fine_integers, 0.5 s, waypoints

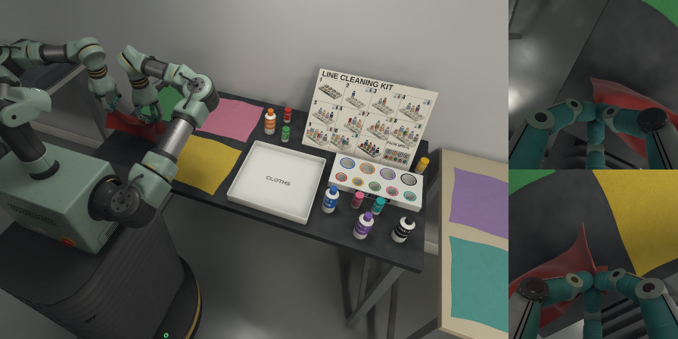R 450 -3 150, 0 -8 -100, -87 -50 4, 3, tips 0 -9 144, 8 5 144, -9 4 144. L 451 192 150, 1 6 -100, 86 -50 -3, 1, tips 0 8 143, 6 0 142, -11 -4 144. Base. Camera -284 -669 946, 61 22 -76, 35 -94 0
44979,-289,15047,26611,-15423,601,256,0,-917,14421,751,459,14373,-891,423,14384,45126,19199,14992,-26789,-15367,-592,114,0,775,14333,610,-38,14203,-1131,-351,14407,0,0,0

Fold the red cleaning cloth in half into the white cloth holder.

44885,-633,15107,26593,-15599,479,0,0,82,13835,-622,-391,13471,509,-322,13486,45023,18829,15121,-26772,-15350,-628,1823,0,-1067,13015,-1776,1069,12202,1876,1041,12187,-2805,-8058,1
